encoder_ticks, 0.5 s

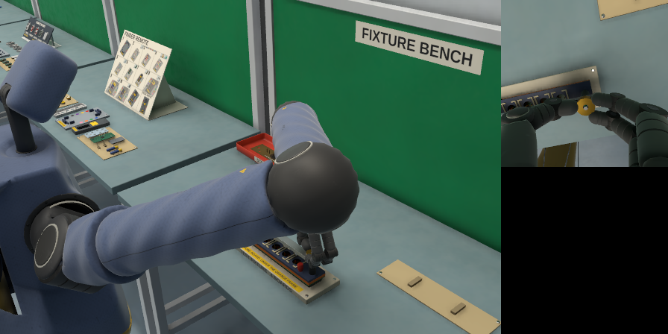R joints 141 51 -130 130 -73 24 -99, 573 -312 93, 0 0 -100, -16 -99 0, 17, tips 0 -21 158, 15 20 159, -15 18 159. Torso joints 465. Base. Camera -38 -1177 927, 41 77 -49, 87 -50 -5
3650,2633,570,3532,1218,2316,920,17,0,-21,158,15,20,159,-15,18,159,465,0,0,2048

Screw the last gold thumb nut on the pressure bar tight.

3636,2644,590,3528,1204,2316,1544,2,0,-7,151,15,8,154,-15,10,155,466,0,0,2048
